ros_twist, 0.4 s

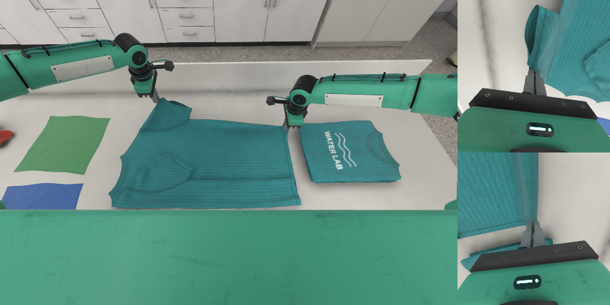R 602 -233 866, 11 0 -99, 99 1 11, 4. L 668 282 953, 11 1 -99, -99 -1 -11, 2. Base. Head 0 60. Camera 123 0 1490, 49 0 -87, 0 -100 0

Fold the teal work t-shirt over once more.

right_twist: {linear: {x: -0.040, y: 0.000, z: 0.016}, angular: {x: 0.00, y: -0.14, z: 0.00}}
right_gripper: {position: 0.000}
left_twist: {linear: {x: -0.108, y: -0.002, z: 0.045}, angular: {x: -0.02, y: -0.13, z: 0.01}}
left_gripper: {position: 0.000}
cmd_vel: {linear: {x: 0.000, y: 0.000}, angular: {z: 0.000}}
head: {pan: 0.00, tilt: 0.00}
